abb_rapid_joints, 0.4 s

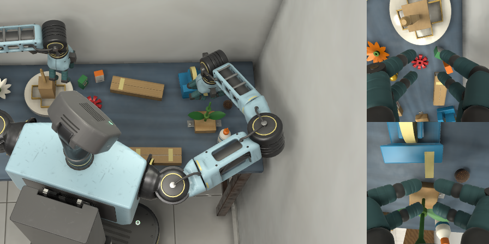R joints 104 49 -122 100 -84 68 -70, 482 -241 869, 0 0 -100, 46 -89 0, 13, tips 19 -14 110, 19 15 109, -19 14 109, -19 -14 109. L joints 93 62 -93 127 -89 89 73, 380 200 951, 0 0 -100, 99 13 0, 31, tips 19 24 131, 19 -23 131, -19 -24 131, -19 23 131. Torso joints 682. Base. Camera -336 -277 2667, 36 4 -93, 29 -96 7
T_ROB_R: MoveAbsJ [103.7,49.3,-121.6,99.7,-84.4,67.6,-70.4], vmax, fine, tool0;
T_ROB_R: g_MoveTo 12.9;
T_ROB_R: Set_thumb [18.7,-14.4,109.6];
T_ROB_R: Set_index [18.6,14.7,109.0];
T_ROB_R: Set_middle [-18.6,14.1,108.6];
T_ROB_R: Set_ring [-18.6,-14.1,109.2];
T_ROB_L: MoveAbsJ [92.7,61.9,-92.6,127.3,-89.2,88.9,72.8], vmax, fine, tool0;
T_ROB_L: g_MoveTo 31.1;
T_ROB_L: Set_thumb [18.5,23.8,130.9];
T_ROB_L: Set_index [18.6,-23.5,131.2];
T_ROB_L: Set_middle [-18.6,-23.9,131.2];
T_ROB_L: Set_ring [-18.6,23.0,130.7];
Set_torso [682.4];
Set_base [0.0,0.0,0.0];

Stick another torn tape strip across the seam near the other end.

T_ROB_R: MoveAbsJ [103.2,49.4,-122.0,99.2,-84.7,67.2,-71.0], vmax, fine, tool0;
T_ROB_R: g_MoveTo 12.8;
T_ROB_R: Set_thumb [18.7,-14.4,109.7];
T_ROB_R: Set_index [18.6,14.9,109.2];
T_ROB_R: Set_middle [-18.6,14.7,108.9];
T_ROB_R: Set_ring [-18.6,-14.1,109.1];
T_ROB_L: MoveAbsJ [92.6,61.9,-92.7,127.3,-89.4,88.8,72.9], vmax, fine, tool0;
T_ROB_L: Set_thumb [18.5,23.5,130.9];
T_ROB_L: Set_index [18.6,-23.9,131.1];
T_ROB_L: Set_middle [-18.6,-24.0,131.4];
T_ROB_L: Set_ring [-18.6,23.2,130.7];
Set_torso [683.5];
Set_base [0.1,0.0,0.0];
